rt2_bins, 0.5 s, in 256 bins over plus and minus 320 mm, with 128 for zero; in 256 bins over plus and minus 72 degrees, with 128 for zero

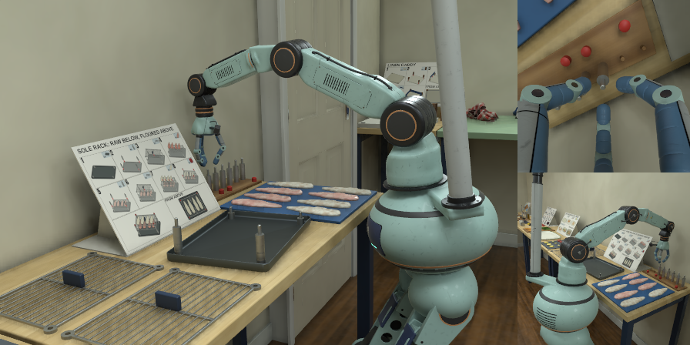R 548 -357 123, -1 2 -100, 100 0 -1, 34, tips 0 -25 146, 22 12 147, -21 12 146. Base. Camera 358 1439 495, 1 -97 -23, -100 0 -4

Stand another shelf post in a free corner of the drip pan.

0 129 126 127 128 128 127 195 128 128 128 128 128 128 128 128 128 128 128 128
